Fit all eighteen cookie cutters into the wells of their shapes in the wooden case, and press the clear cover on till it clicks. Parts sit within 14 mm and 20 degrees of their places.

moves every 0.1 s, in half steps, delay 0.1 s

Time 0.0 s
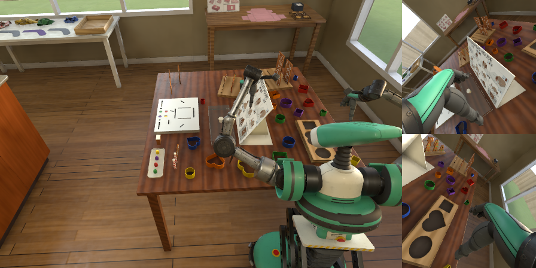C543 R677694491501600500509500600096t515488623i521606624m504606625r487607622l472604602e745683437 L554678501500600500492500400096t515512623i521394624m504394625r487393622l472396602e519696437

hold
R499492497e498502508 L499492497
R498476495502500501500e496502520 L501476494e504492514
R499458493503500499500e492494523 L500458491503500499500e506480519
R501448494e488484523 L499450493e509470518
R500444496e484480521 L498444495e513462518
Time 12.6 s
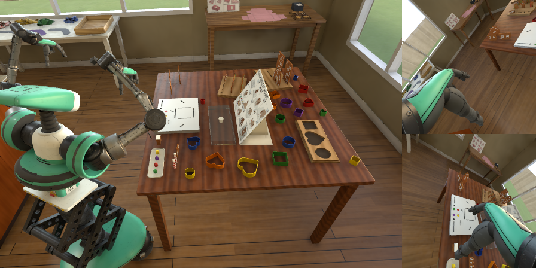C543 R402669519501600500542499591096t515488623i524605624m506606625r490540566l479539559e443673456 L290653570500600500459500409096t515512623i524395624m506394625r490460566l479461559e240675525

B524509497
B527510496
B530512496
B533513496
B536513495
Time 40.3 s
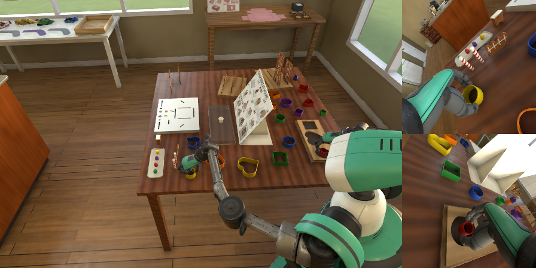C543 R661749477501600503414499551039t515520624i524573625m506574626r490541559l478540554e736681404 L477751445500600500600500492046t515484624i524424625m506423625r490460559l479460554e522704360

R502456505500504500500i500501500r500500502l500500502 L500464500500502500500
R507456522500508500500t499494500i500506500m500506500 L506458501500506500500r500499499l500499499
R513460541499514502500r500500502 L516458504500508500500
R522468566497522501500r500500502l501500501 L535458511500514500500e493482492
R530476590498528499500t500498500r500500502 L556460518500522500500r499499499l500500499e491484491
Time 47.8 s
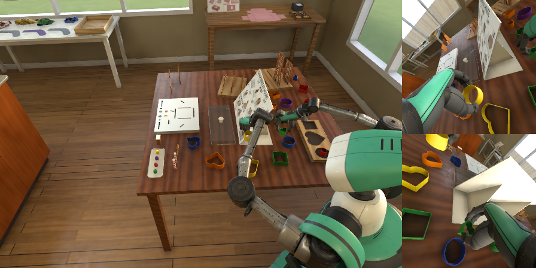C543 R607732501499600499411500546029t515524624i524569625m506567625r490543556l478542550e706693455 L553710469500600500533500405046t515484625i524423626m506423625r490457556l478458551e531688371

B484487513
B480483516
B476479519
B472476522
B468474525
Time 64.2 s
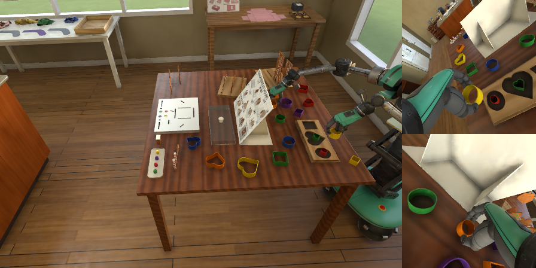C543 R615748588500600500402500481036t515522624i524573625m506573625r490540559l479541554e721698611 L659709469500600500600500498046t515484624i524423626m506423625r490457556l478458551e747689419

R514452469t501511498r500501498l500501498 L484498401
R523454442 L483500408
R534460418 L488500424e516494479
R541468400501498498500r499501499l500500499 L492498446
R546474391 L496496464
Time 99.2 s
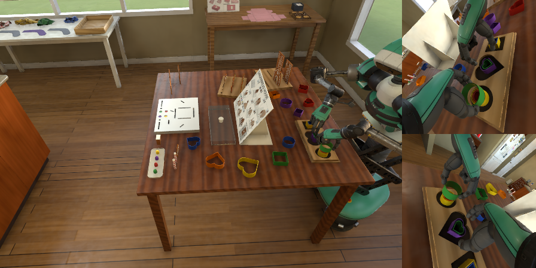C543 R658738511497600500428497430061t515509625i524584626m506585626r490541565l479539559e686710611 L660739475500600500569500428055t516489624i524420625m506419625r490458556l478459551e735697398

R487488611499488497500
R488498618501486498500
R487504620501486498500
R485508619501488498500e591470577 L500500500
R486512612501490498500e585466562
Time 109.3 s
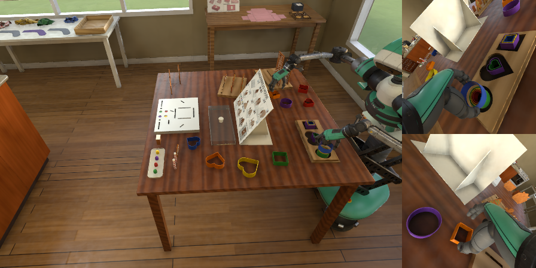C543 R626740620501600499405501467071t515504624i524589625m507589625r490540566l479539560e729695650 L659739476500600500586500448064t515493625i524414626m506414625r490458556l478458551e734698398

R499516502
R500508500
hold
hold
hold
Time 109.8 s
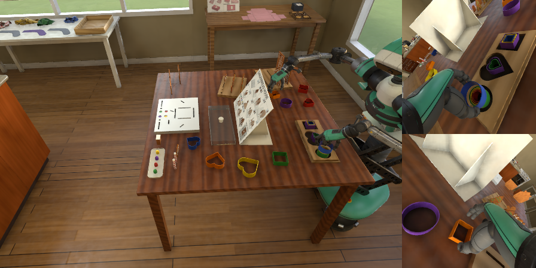C543 R625744622501600500406501467071t515504624i524589625m507589625r490540566l479539560e729696649 L660740476500600500586500448064t515493625i524414626m506414625r490458556l478458551e735698398

R501512507501500503500 L499504502
R500526513 L499510502
R501534512 L501512503
R500536504t500504500i500497500m500497500 L502510501
R500528500t500509500i500491500m500492500 L500512500
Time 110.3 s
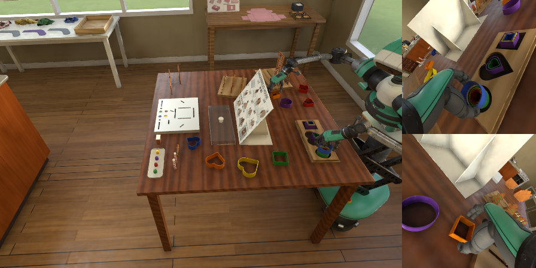C543 R625748624500600500406500467071t515504624i524589625m507589625r490540566l479539560e730697650 L659741476500600500586500448064t515493625i524414626m506414625r490458556l478458551e734698398

R501516498t500513500i500488500m500488500 L500516500
R501506498t500512500i500488500m500488500 L500520500
Rt500503500i500499500m500498500 L500522500
R500502500500498500500t500507500i499499500m500499499r500501498l500500498 L503522499
Rt501512499i499497500m499498499r500500497l501500497 L503518499
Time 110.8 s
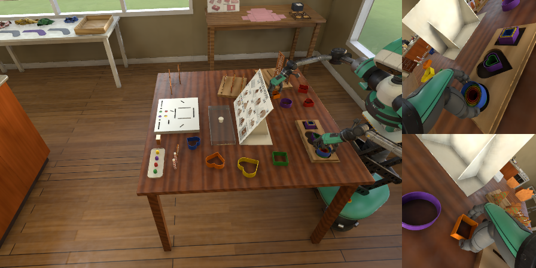C543 R625753623499600500406500467054t515512625i524580626m507580626r490540566l478539559e730697649 L659747476500600500586500448064t515493625i524414626m506414625r490458556l478458551e735700398

R500500500m499496499 L500512500
Rt501512499i500493500m500494499r500500497l501501497 L498508499t500491500i499504500m500504500r500499499
Ri500493499m500493499r500500497 L500506500t500497500i500501500m500502500r500499500
Rl500500498 Lt500501500i500499500m500499500r500501500
Rr500500497l500500498 Lt500501500i500499500m500499500r500501500
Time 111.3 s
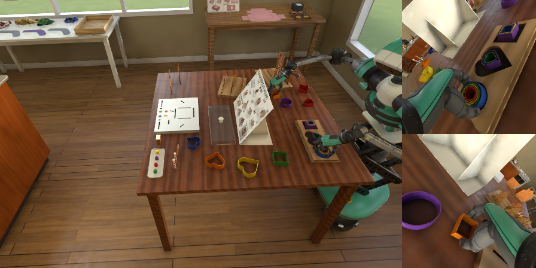C543 R625753623499600500406500466052t515514625i524580625m506580625r490540561l479540555e729698649 L659750476500600500586500448066t515494625i524413626m506414625r490458556l478458551e735700398

Lt500502500i500498500m500498500
Rr500501497l500501498 Lt500502500i500497500m500498500
Lt500503500i500497500m500497500
L500498500t500502500m500496500r500500502l500501501
R502494501r500501498l500501498 L500488500m500497500r500501504l500501504
R502486501 L500474500i500499500l500501503
R500470500 L499464502500502500500r500501506l501501506
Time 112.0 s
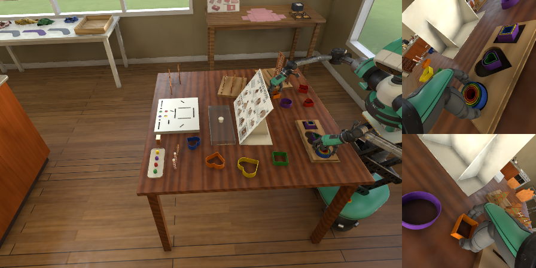C543 R625752624500600500406500466052t515513625i524580625m506580625r490541557l478541552e730697649 L660748476500600500586500448073t515497625i524409626m506408625r490459559l478460554e735700398

R502458496t500512499r499502499 L497460505500504500500t500502500i500498500m500499500e490488502
R506452485500502500500 L492456516500510500500r500500504e477492506
R510452472500504500500 L485458528500518500500m500499500l500500502
R522458446500506500500 L480464537500520500500m500499500r500500502
R532464422500508500500 L480468539500520500500
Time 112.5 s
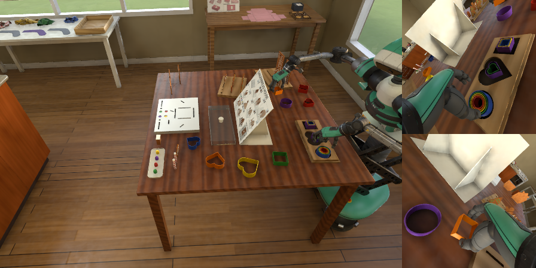C543 R627741619499600500405499468052t515513625i524580625m506580625r490543556l478542551e730695650 L657737480500600500580500440077t514499625i524407626m506408625r490460565l479460559e730699400

R540472401501510498500 L483476532500514500500
R546478391499512497500e488494498 L489484521500508500500
R547486385498514499500e475504491 L494492511
R547488385498514499500e464514488
R550494384499514497500e448518479
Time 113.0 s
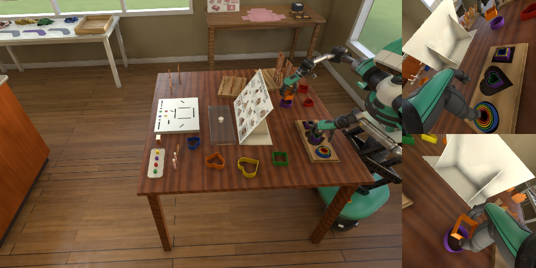C543 R638735590499600500402499479052t515513625i524580625m506580625r490543556l478542551e729695650 L654733487500600499574500433077t514499625i524407626m506407625r490460566l479460559e721701404

R547496385501516498500
R547496385501516498500
R547500385499514497500
R547500385498512499500
R545502388500512500500e407522419
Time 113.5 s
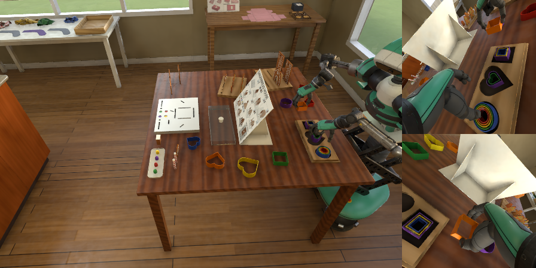C543 R649734562500600500400500492052t515513625i524580625m506580625r490543556l478542551e710702640 L654733487500600499574500433077t514499625i524407626m506407625r490460566l479460559e721700404

R540506401501510498500
R534510418501506498500
R523516444500504500500
R514522469
R507520488
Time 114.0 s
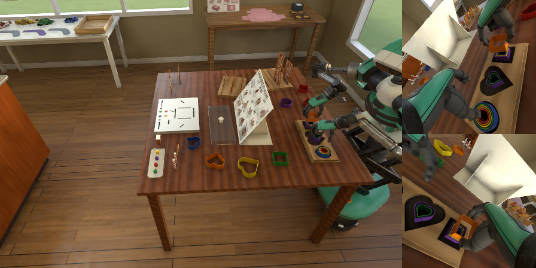C543 R658736537500600500400500501052t515513625i524580625m506580625r490543556l478542551e691707620 L654733486500600500574500433077t514499625i524407626m506407625r490460566l479460559e721701404

R501512498
R500506500
R500504500
hold
hold
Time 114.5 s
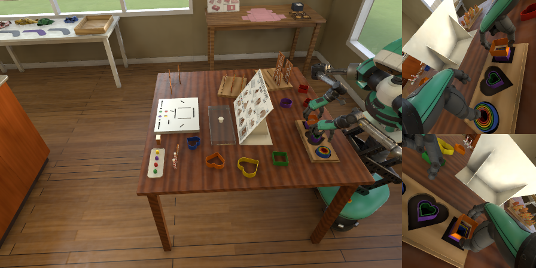C543 R659740535500600500400500501052t515513625i524580625m506580625r490543556l478542551e690709619 L654733487500600500574500433077t514499625i524407626m506407625r490460566l479460559e721701404

hold
R502506501500504500500
R502514501503506499500
R502514501
R500512500
R500512500 L500498500
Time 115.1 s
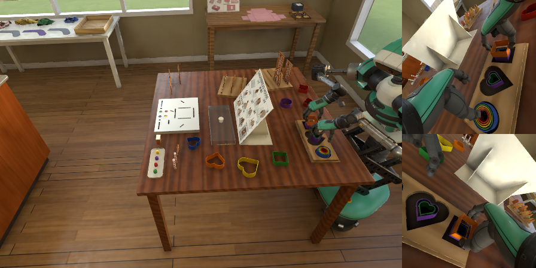C543 R659742536500600501400500503052t515513625i524580625m506580625r490543556l478542551e690710618 L654733486500600500574500433077t514499625i524407626m506407625r490460566l479460559e721701404

R500516500
R502520501
R502524501
R500520500
R500516500
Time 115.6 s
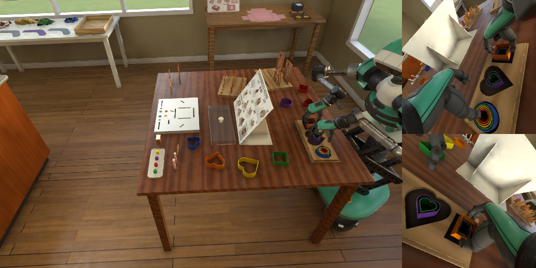C543 R659747536500600501400500503052t515513625i524580625m506580625r490543556l478542551e691712619 L654733486500600500574500433077t514499625i524407626m506407625r490460566l479460559e721701404

R500512500
R500510500t501510499i499496500m500496499
Rt500503500i500499500m500499500
R502502501t500499500i500501500m500501500
Rt500499500i500501500m500501500
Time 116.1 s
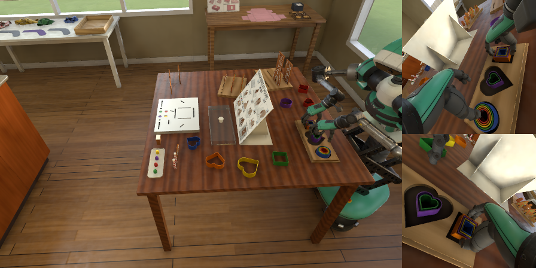C543 R659750536500600501400500503052t515513625i523580625m506580625r490543556l478542551e692714619 L654733486500600500574500433077t514499625i524407626m506407625r490460566l479460559e721701404

R500502500t500498500i500502500m500502500
Rt500497500i500502500m500502500e499494502
Rt500496500i500504500m500504500
Ri500503500m500503500
R500498500r500499502l500499501
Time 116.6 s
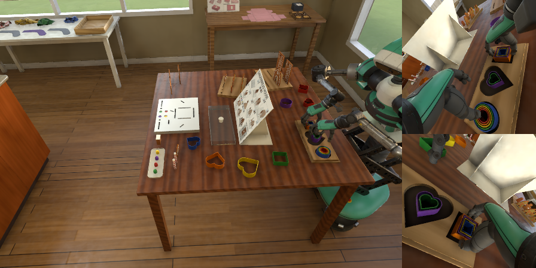C543 R659750536500600501400500503059t515509625i524583625m506583625r490543556l478542551e692713619 L654733486500600500574500433077t514499625i524407626m506407625r490460566l479460559e721700404

R500486500r501496503l501497503
R500472500t500501500r500498506l501498505
R500458504t500501500r500499504
R497448510t500497500i500504500m500503500r500500503l500500503
R491450527500502500500t500491500i500509500m500509500r500500502
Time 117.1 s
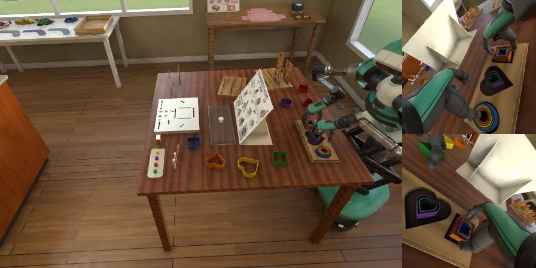C543 R659745536500600501400500503062t515508625i524585625m506585625r490541561l479539555e691711619 L654733486500600500574500433077t514499625i524407626m506407625r490460566l479460559e721701404

R484460548t500486500i500513500m500514500r500500502l500500502
R474470575t500488500i500511500m500512500r500500502e543472563
R469480594499502502500r500500502l500500502e565470579
R464490608497504501500r500500502e578472579
R462498611r500500502l501500502e586474572
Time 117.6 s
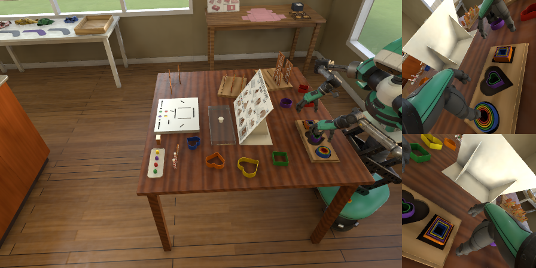C543 R654735552500600501400500505092t515493625i524600625m506600625r490540564l478539558e700704632 L654733486500600500574500433077t514499625i524407626m506407625r490460566l479460559e721700404

R459504612500502500500e586474561
R459508612500504500500r500500501
R464512608
R467514598499504502500
R473518576
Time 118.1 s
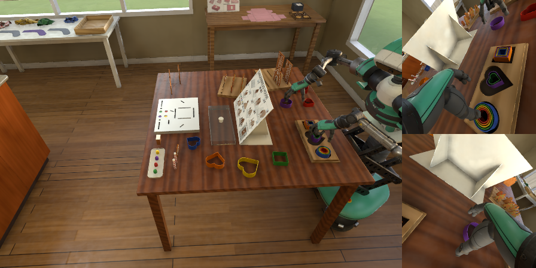C543 R645736580501600500400501507092t515493625i524600625m506600625r490540566l479539560e722698647 L654733486500600500574500433077t514499625i524407626m506407625r490460566l479460559e721700404

R483522554
R490524528
R497522510
R500514500
R500508500
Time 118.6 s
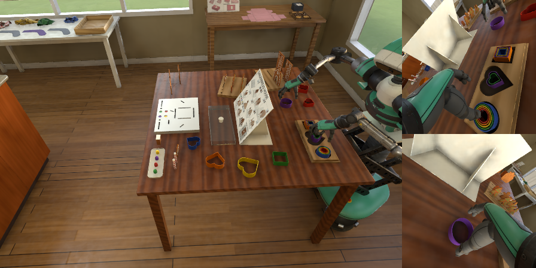C543 R640742595500600500400500508092t515493625i524600625m506600625r490540566l479539560e729696649 L654733486500600500574500433077t514499625i524407626m506407625r490460566l479460559e721700404

hold
hold
hold
R499512506
R496526512
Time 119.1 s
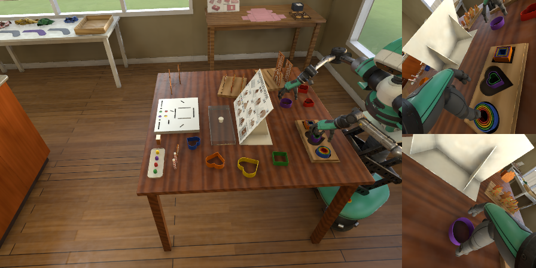C543 R640744595500600500400500508092t515493625i524600625m506600625r490540566l479539560e729696649 L654733486500600500574500433077t514499625i524407626m506407625r490460566l479460559e721700404

R497532510
R500534504t500501500i500497500m500498500
R500526500t500507500i500492500m500492500
R501514498t500511500i500488500m500488500
R501506498t500510500i500489500m500488500
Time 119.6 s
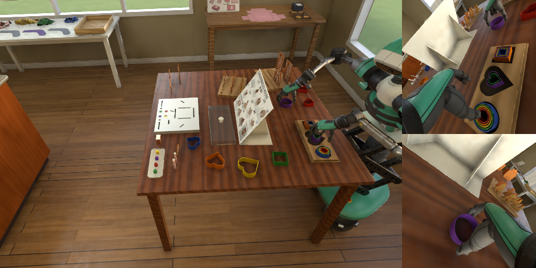C543 R639752597500600500400500508083t515497625i524594626m506596625r490540566l479539560e730697649 L654733487500600500574500433077t514499625i524407626m506407625r490460566l479460559e721700404

R500502500t500509500i500496500m500495500
Rt500502500i499500500m500500499
Rt500507501i499498500m500499500r500500498l500500498
Rt501511501i499495501m500496500r500500497
Rm500495500l501500497
Rt501511500i500493500m500494499r500500497 L500498500
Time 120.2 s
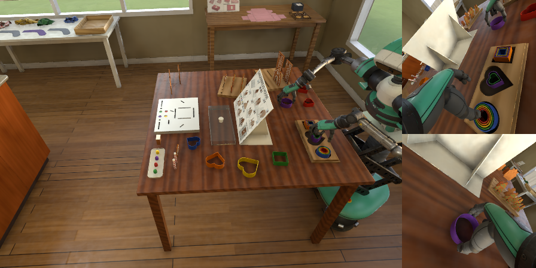C543 R639752597500600500400500508075t515501625i523591625m506591625r490540564l479539558e730697649 L654733486500600500574500433077t514499625i524407626m506407625r490460566l479460559e721700404

R500494500r500500497l501500498 L491492500
R500486500m500494500l500500498 L480482499500504500500
R500470500t500512501r500500497l500500498 L465466498500508500500
R502456496 L452454497500510500500
R504450484500498500500r500501497l500501498 L438442497500516500500
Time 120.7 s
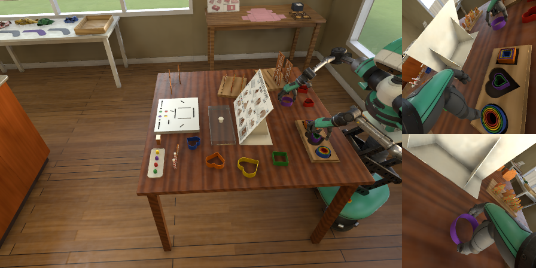C543 R639748597500600500400500509074t515501624i524589625m506590625r490540560l479539555e730697650 L648727486500600499572500430077t515499625i524407626m506407625r490460566l479460559e718700406

R507452465 L429436497502520501500
R510456438500496500500 L434440497502518501500
R514460413501494498500r499501498l500501498e443510479 L446448496500512500500
R520466393501492498500e428516469 L461462497500508500500
R522472381500490500500e418522455 L474476498
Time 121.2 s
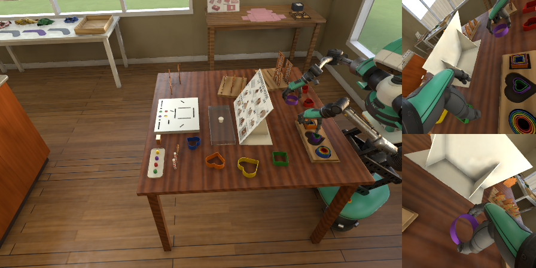C543 R642736581500600500400500505074t515501625i524590625m506590625r490541557l479541552e722698647 L631712485501600500561500420077t515499625i524407626m506407625r490460566l479460559e704697415

R522480376500490500500r500501499l500501499e411524442 L488488498499502502500
R524484377500490500500e411520433
R524488377498490499500e416518424
R522488376498488499500e419512413
R522490376500488500500e426506405
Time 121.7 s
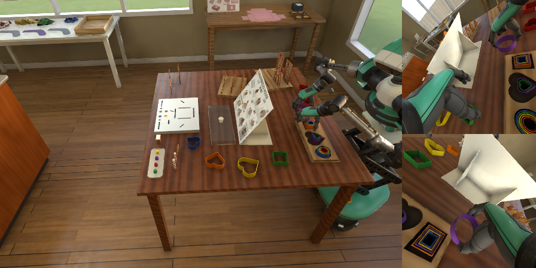C543 R647732551500600500400500497074t515501625i524590625m506590625r490542556l478542551e698703631 L629710485500600500559500419077t515499625i524407626m506407625r490460566l479460559e701696418

R524490377500488500500e434502398
R524490377500488500500e443498393
R524492377500488500500e452496389
R522492376500490500500e463494390
R522494376497490501500e474492387
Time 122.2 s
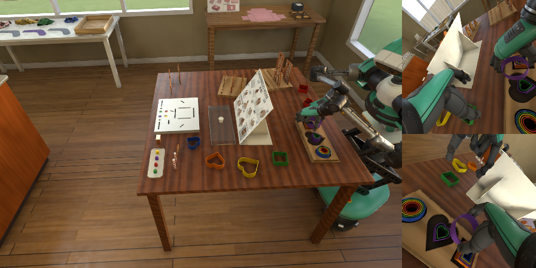C543 R652729516501600500401501485074t515501625i524590625m506590625r490542556l478542551e681703602 L629710485500600500559500420077t515499625i524407626m506407625r490460566l479460559e701696418

R524502377497490501500e482472396
R523510383497492501500e491468401
R518520401497494501500e500486414
R516532422e506506433
R509538453498496499500
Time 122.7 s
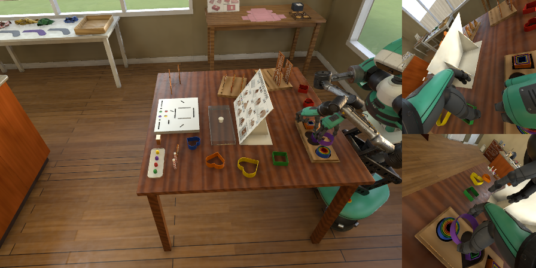C543 R658732482500600500403501477074t515501625i524590625m506590625r490542556l478542551e676698574 L629710485500600500559500420077t515499625i524407626m506407625r490460566l479460559e701696418

R502536479
R500526496
R500516500
R499508502499500502500
hold
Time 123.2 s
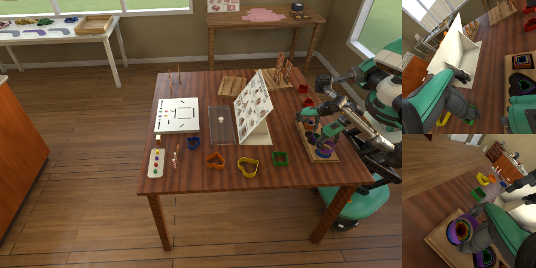C543 R659739477501600500403501476074t515501625i524590625m506590625r490542556l478542551e678702568 L629710485500600500559500420077t515499625i524407626m506407625r490460566l479460559e701696418

R502500501
hold
R500500500
hold
R500500500
R498506499502500501500
R497514501505500503500
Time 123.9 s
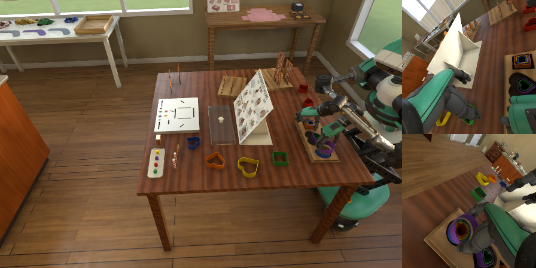C543 R658740478500600500403500476074t515501625i524590625m506590625r490542556l478542551e678702569 L629710485500600500559500420077t515499625i524407626m506407625r490460566l479460559e701696418

R497514501
R500512500
R500512500
R500514500
R502516501
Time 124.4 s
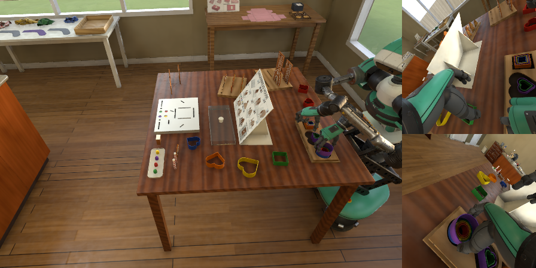C543 R658744478499600502403499476074t515501625i524590625m506590625r490542556l478542551e678703568 L629710485500600500559500420077t515499625i524407626m506407625r490460566l479460559e701696418

R503516499
R501514498
R500512500
R500512500
R500512500
